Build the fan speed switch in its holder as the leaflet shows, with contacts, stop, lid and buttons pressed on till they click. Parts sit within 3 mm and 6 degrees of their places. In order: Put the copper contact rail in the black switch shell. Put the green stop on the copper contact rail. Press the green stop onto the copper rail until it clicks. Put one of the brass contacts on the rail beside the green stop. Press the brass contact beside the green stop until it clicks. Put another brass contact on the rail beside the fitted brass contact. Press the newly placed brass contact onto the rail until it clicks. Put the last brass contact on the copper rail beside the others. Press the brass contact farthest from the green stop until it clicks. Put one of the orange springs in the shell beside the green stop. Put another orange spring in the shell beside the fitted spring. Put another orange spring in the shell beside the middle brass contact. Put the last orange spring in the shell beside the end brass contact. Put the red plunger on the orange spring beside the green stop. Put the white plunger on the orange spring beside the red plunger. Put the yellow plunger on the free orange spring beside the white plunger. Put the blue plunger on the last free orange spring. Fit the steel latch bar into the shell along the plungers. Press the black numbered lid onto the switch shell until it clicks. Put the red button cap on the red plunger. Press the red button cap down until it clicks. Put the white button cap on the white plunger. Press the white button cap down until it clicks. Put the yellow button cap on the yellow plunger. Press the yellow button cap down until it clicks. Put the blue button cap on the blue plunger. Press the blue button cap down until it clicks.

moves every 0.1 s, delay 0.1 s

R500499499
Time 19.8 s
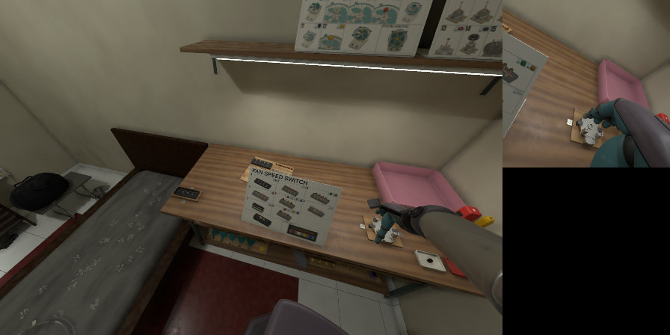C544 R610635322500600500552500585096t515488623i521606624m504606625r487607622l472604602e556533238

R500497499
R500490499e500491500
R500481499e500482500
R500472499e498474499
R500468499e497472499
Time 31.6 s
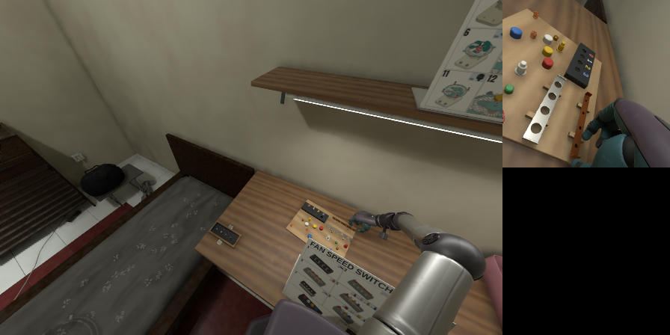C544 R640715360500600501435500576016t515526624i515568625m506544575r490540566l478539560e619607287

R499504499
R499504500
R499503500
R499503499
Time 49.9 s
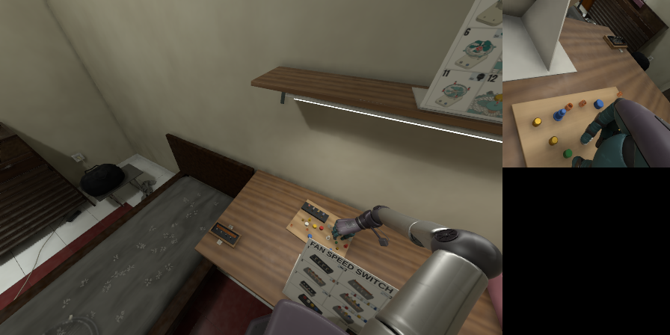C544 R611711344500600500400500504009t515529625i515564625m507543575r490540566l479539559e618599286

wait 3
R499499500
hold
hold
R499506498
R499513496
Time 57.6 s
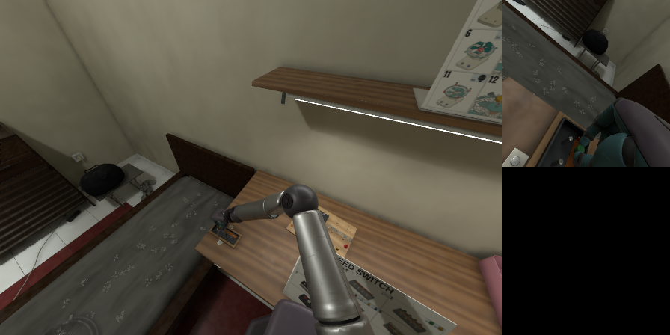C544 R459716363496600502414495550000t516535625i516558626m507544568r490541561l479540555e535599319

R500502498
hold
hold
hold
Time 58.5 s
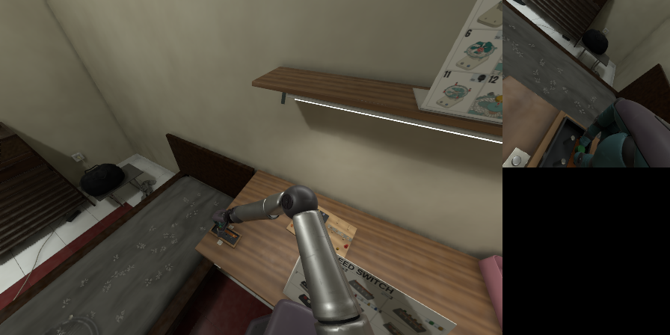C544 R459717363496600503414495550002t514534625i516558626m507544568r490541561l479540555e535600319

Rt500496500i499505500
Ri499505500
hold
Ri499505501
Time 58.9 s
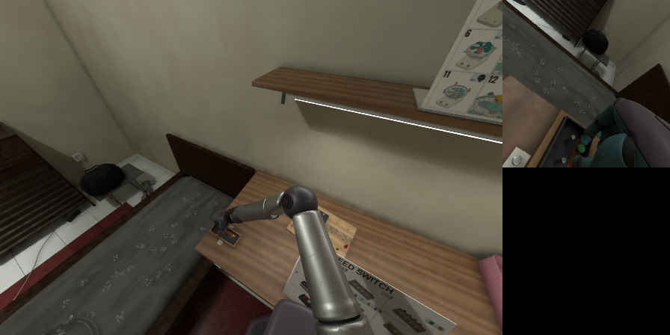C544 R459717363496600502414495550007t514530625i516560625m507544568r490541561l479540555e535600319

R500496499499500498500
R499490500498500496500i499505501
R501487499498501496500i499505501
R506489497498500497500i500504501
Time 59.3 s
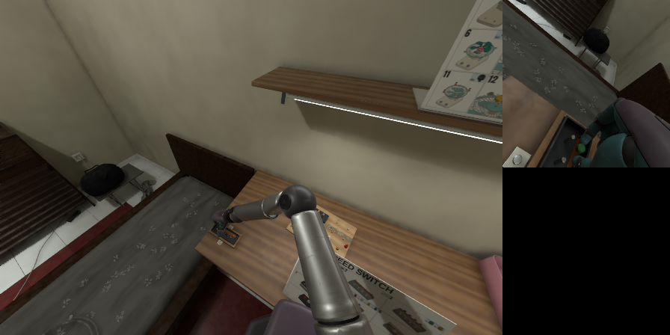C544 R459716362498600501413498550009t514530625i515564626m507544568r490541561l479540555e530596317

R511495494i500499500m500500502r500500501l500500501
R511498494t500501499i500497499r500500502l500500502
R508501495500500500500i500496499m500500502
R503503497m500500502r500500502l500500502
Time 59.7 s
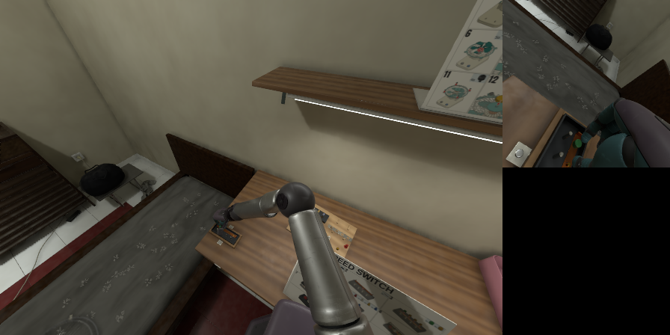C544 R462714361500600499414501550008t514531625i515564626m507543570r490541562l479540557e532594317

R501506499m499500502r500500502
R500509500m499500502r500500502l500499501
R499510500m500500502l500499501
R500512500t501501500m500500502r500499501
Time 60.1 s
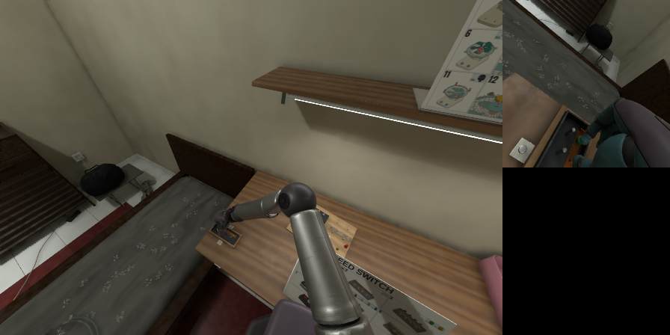C544 R462715361500600500414500550006t514531624i516561625m506543572r490541565l478540558e532595317

R501513499r500499501
R502513498i499505502l501500501
R503512497i499508503
Ri498509503
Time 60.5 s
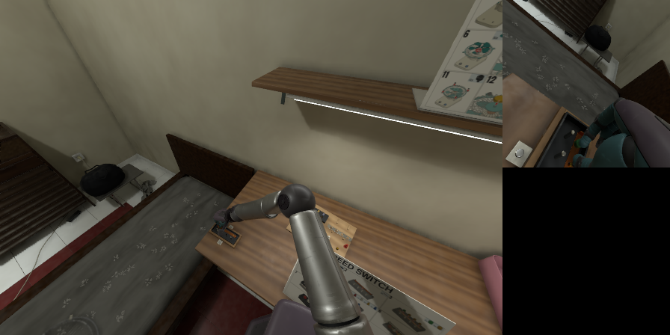C544 R460716363499600500414499551003t515532624i516556623m506543574r490540566l478539559e532597318

Ri498511503
Ri498512504
R504510497i498514504
R503500497i498515504
R505489497t500497500i497519504
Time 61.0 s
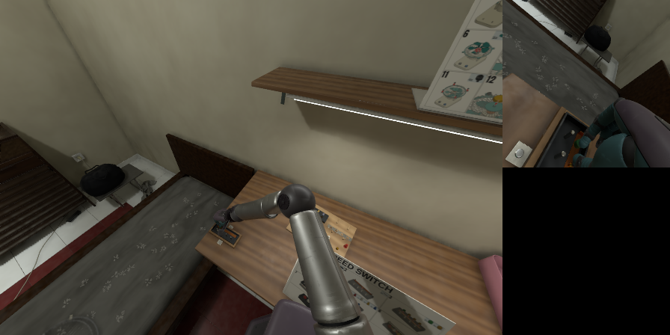C544 R460716363499600500414499551003t515532624i516556624m506543574r490540566l479539560e532597319

R512474501i497519503
R522463507i498514501e509467490
R543465515500499499500i500496499e526471494
R560477520500498500500i501490498e541483499
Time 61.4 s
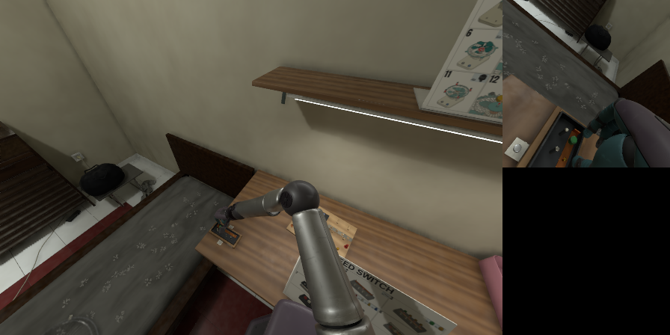C544 R466708363500600500414500550015t515529624i514575627m506543574r490540566l479539560e536587315

R573489524500497500500e553495503
R578495523500496500500i501495499m500500501e557502503
R580498520i500498500e558504500
R582499515500497500500e557505497
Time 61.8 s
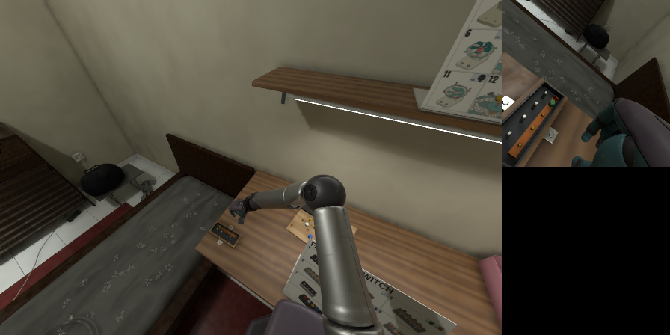C544 R485704370500600500412500548011t515529624i515566625m506543574r490540566l479539560e550586316

R583499511500497500500
R583499507500497500500
R583499503500497500500
R583499499500497500500
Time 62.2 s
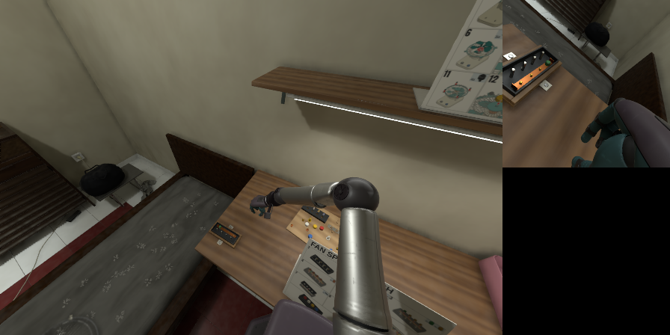C544 R512704375500600500411500545010t515529624i515565626m506543574r490540566l479539560e569587314

R584499495500496500500
R583499492
R583499489500497500500e540503481
R582499487499497500500e537504480
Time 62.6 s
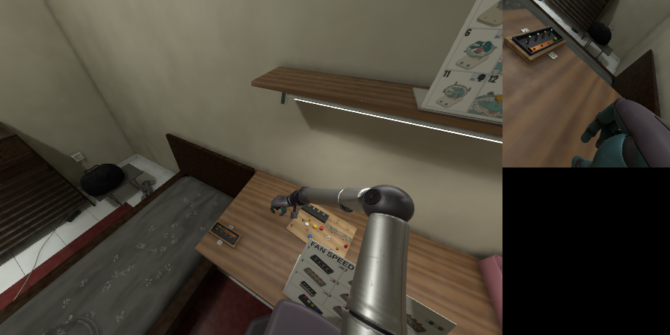C544 R540704375500600500409500541010t515529624i515565626m506543574r490540566l479539560e586588308

R582499485499497500500e535505480
R582500482500497500500e535507479
R582500479500497500500e534507477
R580500476500497500500
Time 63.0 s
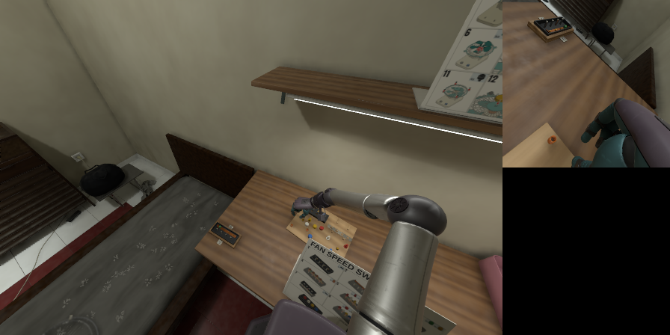C544 R567704371500600500408500538010t515529624i515565626m506543574r490540566l479539560e598589301

R578499471500497500500
R575499465500497500500
R565500455500497500500
R552500448499497500500
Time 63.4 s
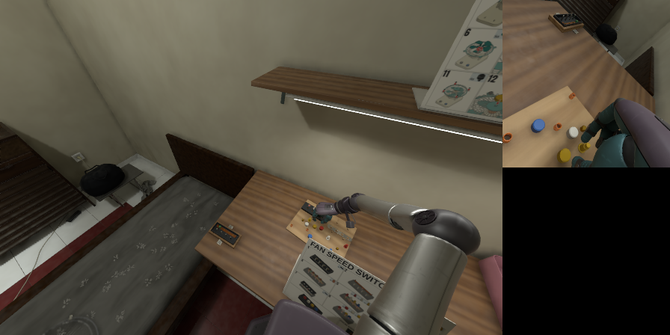C544 R593704362500600500406500535010t515529624i515565626m506543574r490540566l479539560e609591293

R535502445499497499500
R523505447
R514510455500498500500
R509515465500498500500
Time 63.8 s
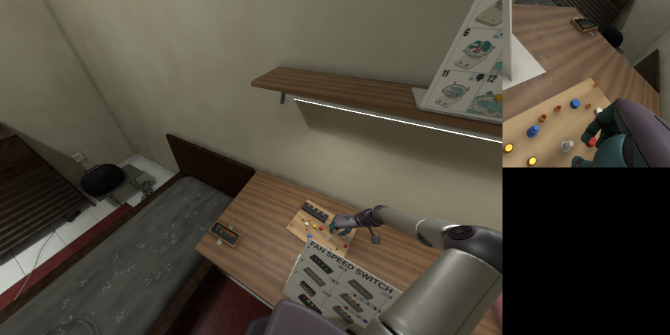C544 R607705345500600500405500532010t515529624i515565626m506543574r490540566l479539560e617589282

R505517478
R502515488
R500510495
hold
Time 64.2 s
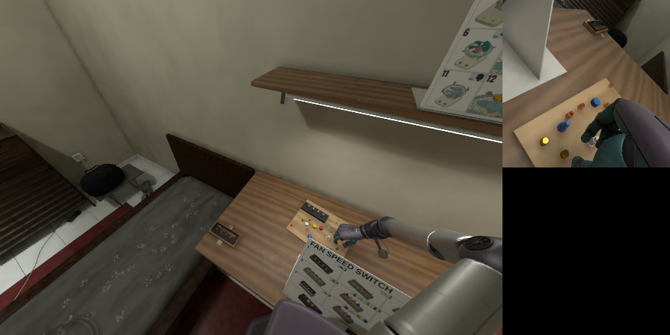C544 R610710336500600500405500530010t515529624i515565626m506543574r490540566l479539560e620591278

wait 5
R499500500
hold
hold
R499506498e499504504
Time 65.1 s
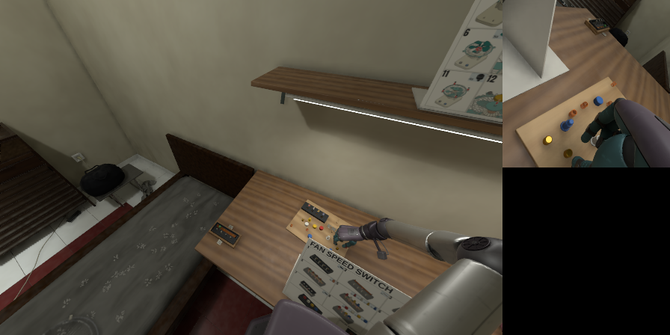C544 R610711336500600500405500530010t515529624i515565626m506543574r490540566l479539560e620591278

R498512496
R498517496
R499518497
R500515498
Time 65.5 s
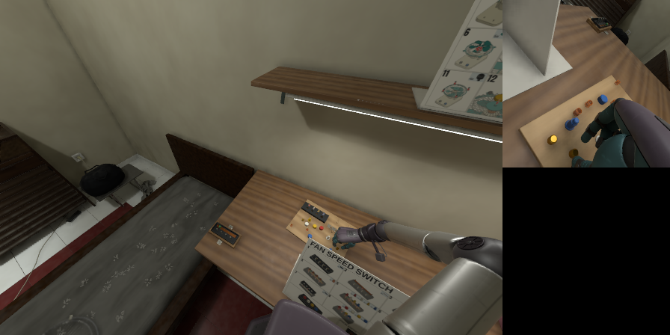C544 R610715335500600500405500530010t515529624i515565626m506543574r490540566l479539560e620593279

R499511498
R499506499
hold
hold
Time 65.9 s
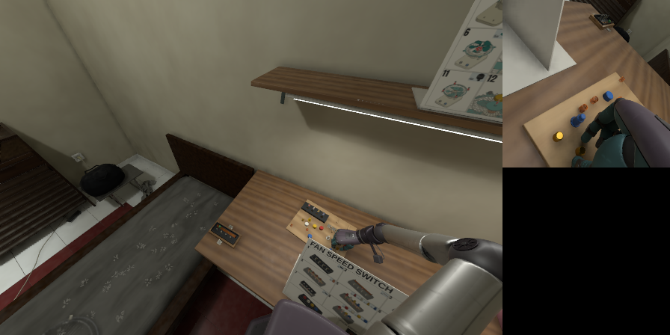C544 R609719335500600500405500530010t515529624i515565626m506543574r490540566l479539560e621597280

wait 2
R500499500t500504500i501494500
hold
Rt500504500i501494500
Rt500504500i501494500
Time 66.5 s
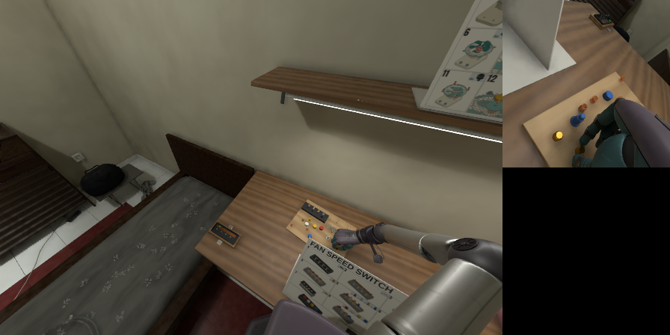C544 R610719335500600500405500530004t515532624i516560626m506543575r490540566l479539560e621597280

Rt499504500i500494500
Rt500501500i500497499
Rt500504499i500495498m500500498r500500498l500500498
Rm500500497r500500497
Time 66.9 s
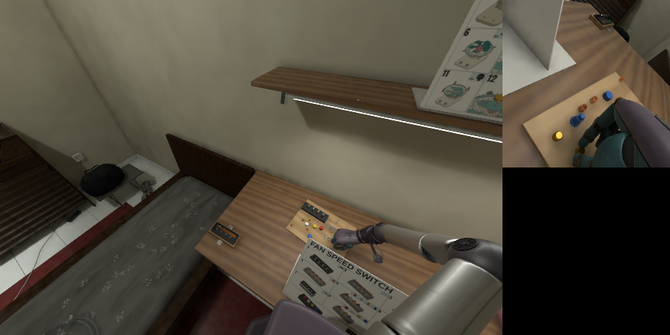C544 R610719335500600500405500530002t515533625i516557626m506543574r490540566l479539560e621597280

Rt501507498i501494498m500500497l500500497
R499498499m500500497r500500497
R499495499
R500487500m500500497r500501498l500501498
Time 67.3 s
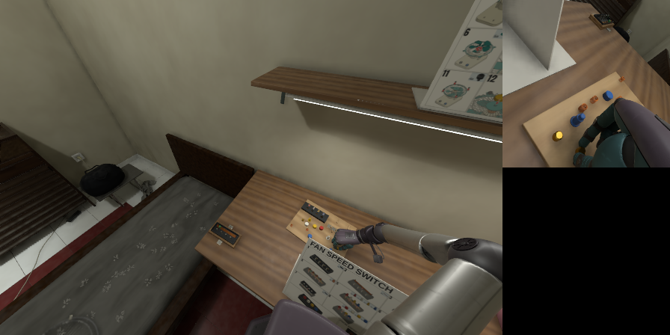C544 R610719335500600500405500530001t515534624i516556626m506543571r490540562l479539556e621597280

R500479502
R498469510
R496465521500501500500
R494468541
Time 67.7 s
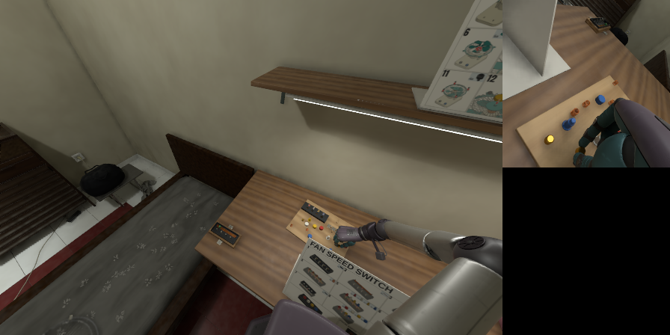C544 R609712337500600500405500530001t515534624i516557626m506544568r490541561l478540555e620593279

R491477557500502500500
R481487567500503500500
R469494567500503500500
R452497557500503500500
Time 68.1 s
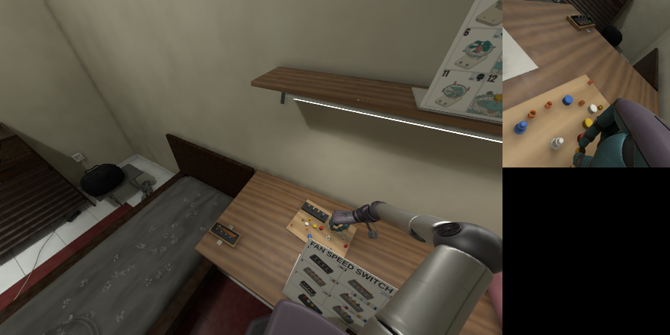C544 R606704355500600500406500533001t515534624i516557626m506544568r490541561l478540555e615592286

R439498545500503500500e469503533
R428499532501503500500e469495527
R424499522501503500500
R421499514501503500500
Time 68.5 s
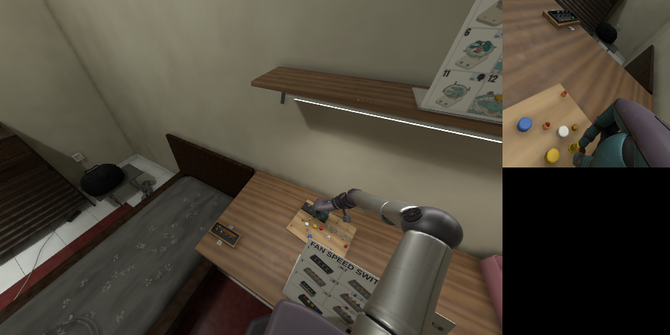C544 R586704370500600499407500536001t515534624i516557626m506544568r490541561l478540555e605594298

R420499509501503500500
R420499504501503500500
R420499501500503500500
R420499498500503500500
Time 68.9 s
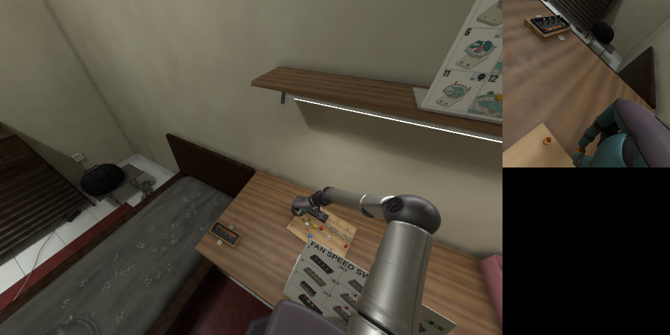C544 R559704374500600500408500539001t515534624i516557626m506544568r490541561l478540555e595590304

R419499497
R419499495501503500500
R420499495501503500500
R420499494501503500500e454496516
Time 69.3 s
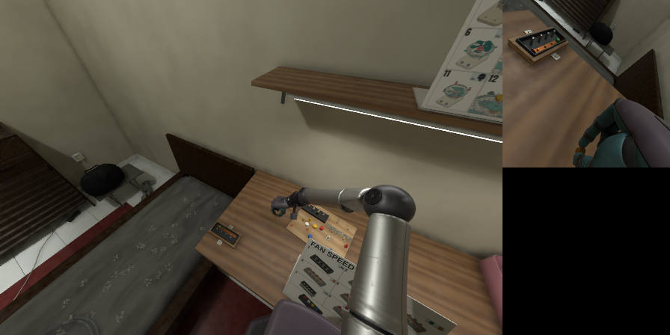C544 R533704373501600499409501542001t515534624i516557626m506544568r490541561l478540555e584588309

R420499493500503501500e450496515
R420499492500503501500
R420499491500503500500
R420499490501503500500
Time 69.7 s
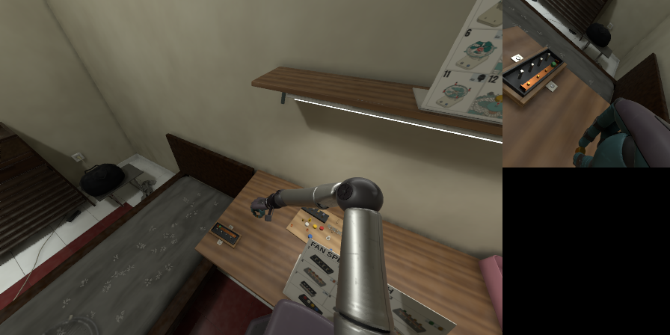C544 R506704371500600499411500545001t515534624i516557626m506544568r490541561l478540555e568586314

R421499489
R425499485501503500500
R431500482
R442504477500502500500
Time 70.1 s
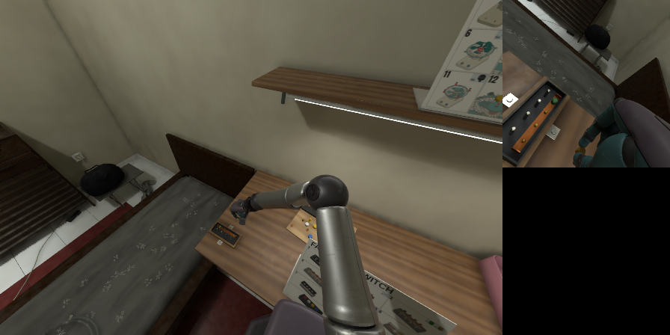C544 R480705367501600500412501548001t515534624i516557626m506544568r490541561l478540555e549586316

R454510475500502501500
R470518478
R482523484
R492522491501501500500
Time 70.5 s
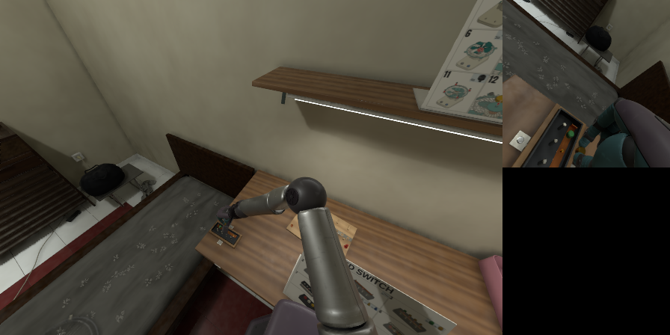C544 R466709360500600499413500550001t515534624i516557626m506544568r490541561l478540555e536588315

R497518496
hold
hold
R501500499
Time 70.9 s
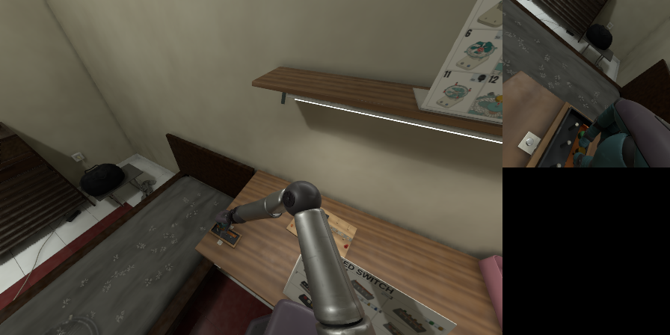C544 R464714359500600500414500550001t515534624i516557626m506544568r490541561l478540555e535593317

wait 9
R500499498
R499500498
R499502498
R500505498
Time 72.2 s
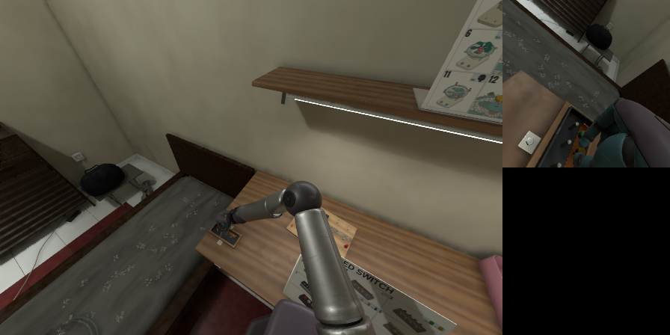C544 R464715359500600500414500550001t515534624i516557626m506544568r490541561l478540555e535593317

R501506499
R501507499
hold
hold
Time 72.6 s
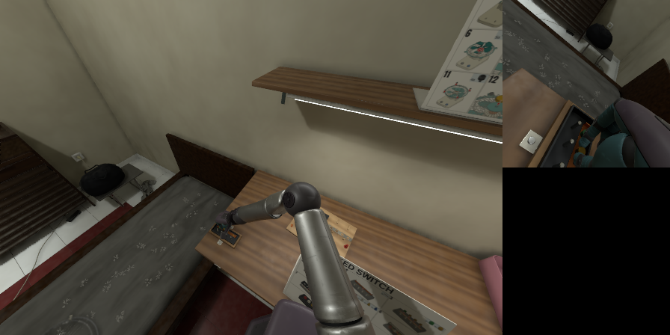C544 R464717359500600500414500550001t515534624i516557626m506544568r490541561l478540555e536595318

hold
hold
Rt501503499i501497499
Rt500501500i500499500
Rt500498500i500502500
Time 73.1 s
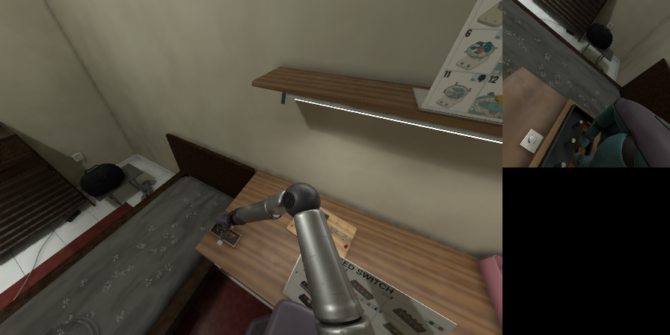C544 R464717359500600500414500550002t515534624i516557626m506544568r490541561l478540555e536596318

Rt500496500i499504500
hold
Rt500499500i499504500m500500501r500500501l500500501
Rt500501500m500500502r500500502l500500502
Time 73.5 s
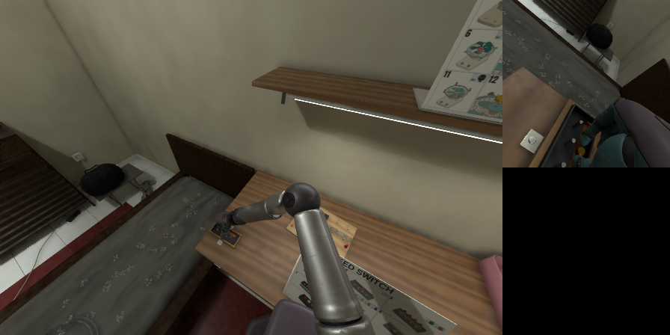C544 R464717359500600500414500550007t515530624i516560626m506544568r490541561l478540555e536596318

Ri500501500m500500502r500499503
R500496499m500500502r500499503l500500502
R500489499m500500502r500500502
R503486498m500500502r500500502
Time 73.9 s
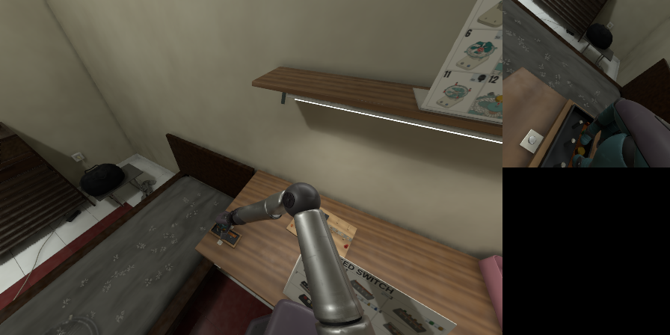C544 R464717359500600500414500550007t515531625i515562626m506544571r490540564l478540557e536596318

R509488496m500500502l500499501
R513494495m500500502
R513498495
R509501496l501500501
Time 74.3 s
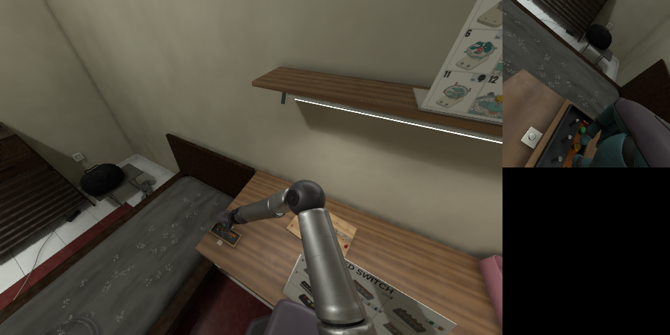C544 R467714358500600500414500551007t515531624i515562626m506543574r490540566l478540559e539592318

R505503497
R502506498l501500501
R500508499
R499510500
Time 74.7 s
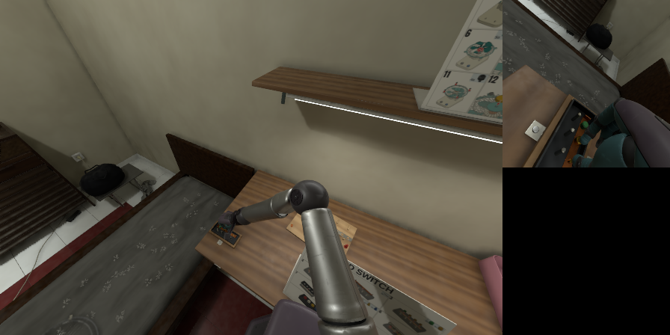C544 R468715358500600500414500550006t515531624i516561626m506543574r490540566l479540559e540593318

R499512499
R500514499
R501513498499500499500i499504501
Ri499507502
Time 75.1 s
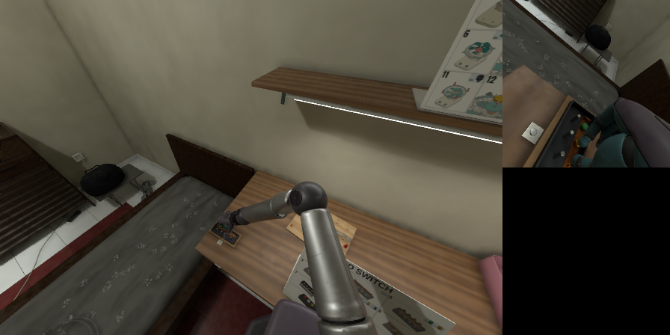C544 R467716359499600501414498550004t515531625i516556624m506543574r490540566l479539560e540596319

Ri499509502
Ri498510503
Ri498511503
R503510495i498512504
R503502496i498514504
R504491496t500498500i497517504
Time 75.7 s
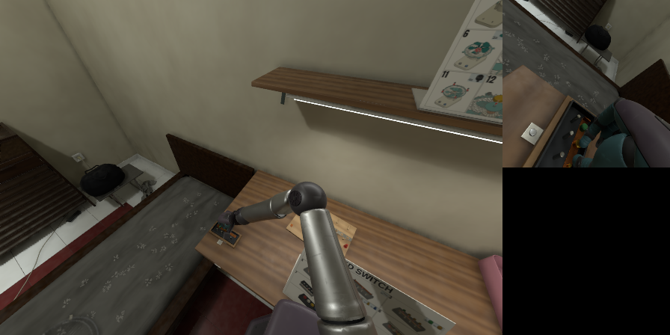C544 R467716359499600501414499551004t515531625i516556623m506544574r490540566l479539560e540596319

R510477499i497518503
R518465504500499499500i498515501
R537464510500497500500i500498499
R555474516500495500500i501492499e541481494
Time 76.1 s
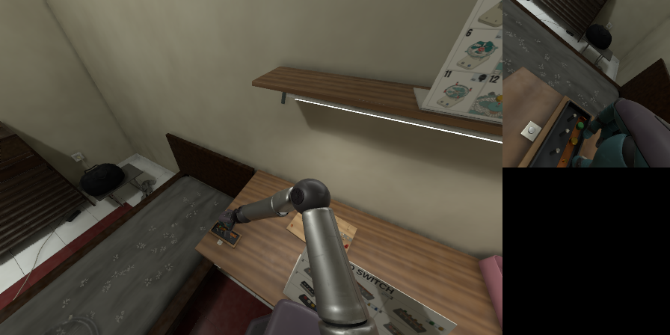C544 R470710358500600500413500550014t515530625i514574627m507544574r490540566l479539560e541589317

R569486520500494500500i501491499
R576493521500494500500
R578495518500494500500
R579494515500494500500
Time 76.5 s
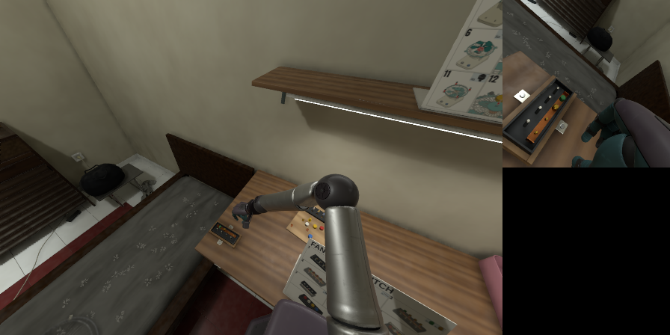C544 R493704366500600500410500544010t515529625i515565626m507543574r490540566l479539560e561585315

R579493511500494500500
R580491508499494500500
R580490505499493500500e542498485
R580488503500493500500
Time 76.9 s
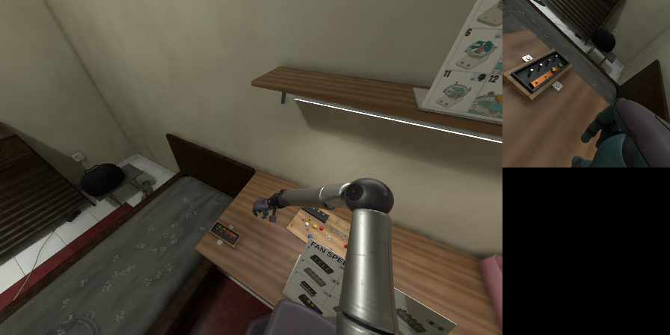C544 R515702370500600500408500539010t515529625i515565626m507543574r490540566l479539560e574585312

R579487501500493500500
R579487498500494500500
R579486496500494500500
R579485494500494500500
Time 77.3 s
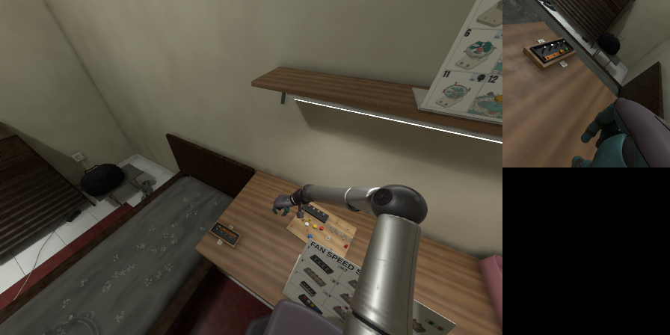C544 R542698371500600500405500531010t515529625i515565626m507543574r490540566l479539560e588584306

R579485492499494500500
R579485490499494500500e525503483
R579487486499494500500
R578489481500494500500
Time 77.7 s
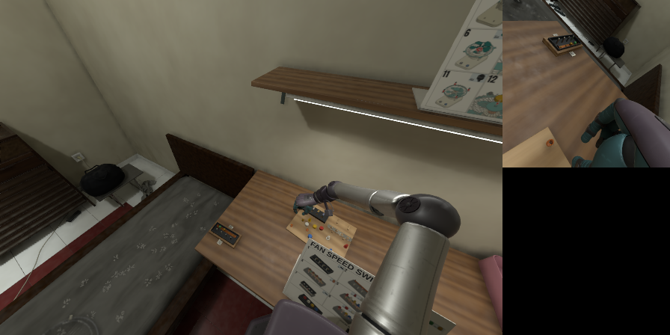C544 R571693369500600500403500524010t515529625i515565626m507543574r490540566l479539560e600585297

R575493474500493500500
R571498465500493499500
R560506454500493499500
R547514443500494499500
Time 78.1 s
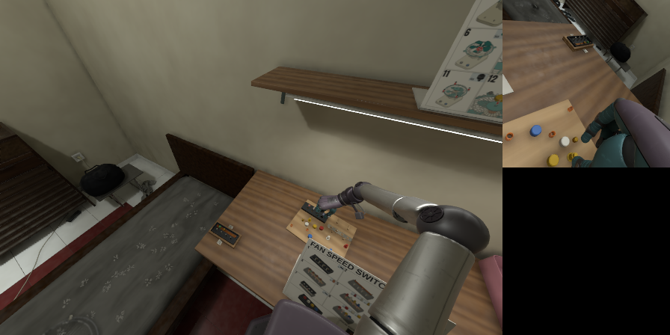C544 R593691362500600500401500517010t515529625i515565626m507543574r490540566l479539560e607586292

R530521437500494500500
R516526437499494500500
R507528443499495500500
R503529451499495500500e512504485
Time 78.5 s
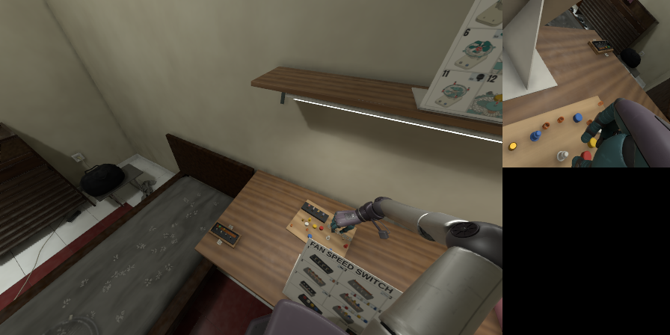C544 R606697343500600500401500510010t515529625i515565626m507543574r490540566l479539560e615585282

R502528462e510507490
R501526471500497500500e508510495
R500522482500498500500
R500517489500498500500
